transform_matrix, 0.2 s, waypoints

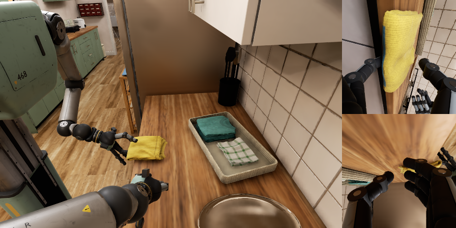R 452 -139 992, 10 71 -70, -99 14 0, 17, tips 0 -18 145, 23 16 147, 0 16 146, -23 16 147. L 332 115 927, 93 -10 -36, 36 -3 93, 54, tips 0 43 145, 23 -103 129, 0 -28 147, -23 -102 129. Base. Camera 524 -529 1524, 0 84 -55, 100 -3 -4
right matrix: -0.098 -0.990 0.101 0.452 -0.693 0.140 0.707 -0.139 -0.714 -0.001 -0.700 0.992; gripper: 0.017; thumb: 0.000 -0.018 0.145; index: 0.023 0.016 0.147; middle: 0.000 0.016 0.146; ring: -0.023 0.016 0.147
left matrix: 0.104 0.361 0.927 0.332 0.995 -0.027 -0.101 0.115 -0.011 0.932 -0.362 0.927; gripper: 0.054; thumb: 0.000 0.043 0.145; index: 0.023 -0.103 0.129; middle: 0.000 -0.028 0.147; ring: -0.023 -0.102 0.129
base: 0.000 0.000 0.000

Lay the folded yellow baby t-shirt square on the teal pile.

right gripper: 0.016; ring: -0.023 0.016 0.146
left matrix: 0.104 0.361 0.927 0.332 0.994 -0.028 -0.101 0.115 -0.011 0.932 -0.362 0.926; gripper: 0.044; thumb: 0.000 0.033 0.145; middle: 0.000 -0.026 0.147; ring: -0.023 -0.103 0.129
